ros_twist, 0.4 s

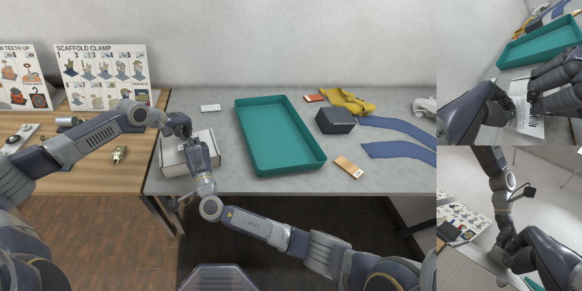R 516 105 110, 84 28 -47, 44 15 88, 0, tips 15 39 124, 21 51 125, 4 51 124, -12 55 121, -27 49 109. L 585 124 90, 4 -12 -99, -73 68 -11, 0, tips 15 -41 124, 21 -52 125, 4 -50 125, -13 -51 122, -27 -53 109. Base. Head 0 50. Camera 110 1 613, 64 0 -77, 0 -100 0

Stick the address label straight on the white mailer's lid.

right_twist: {linear: {x: 0.001, y: -0.002, z: -0.004}, angular: {x: 0.00, y: 0.00, z: 0.00}}
right_gripper: {position: 0.000}
right_thumb: {thumb_x: -0.002, thumb_y: -0.018, thumb_z: 0.006}
right_index: {index_x: 0.001, index_y: 0.014, index_z: 0.004}
right_middle: {middle_x: 0.000, middle_y: 0.010, middle_z: 0.004}
right_ring: {ring_x: 0.000, ring_y: 0.002, ring_z: 0.000}
right_little: {little_x: 0.000, little_y: 0.003, little_z: 0.000}
left_twist: {linear: {x: 0.001, y: 0.001, z: -0.010}, angular: {x: 0.00, y: 0.00, z: 0.00}}
left_gripper: {position: 0.000}
left_thumb: {thumb_x: 0.009, thumb_y: -0.064, thumb_z: -0.030}
left_index: {index_x: -0.003, index_y: 0.036, index_z: -0.015}
left_middle: {middle_x: 0.000, middle_y: 0.017, middle_z: -0.007}
left_ring: {ring_x: 0.000, ring_y: 0.000, ring_z: 0.000}
left_little: {little_x: 0.000, little_y: 0.000, little_z: 0.000}
cmd_vel: {linear: {x: 0.000, y: 0.000}, angular: {z: 0.000}}
head: {pan: 0.00, tilt: 0.00}
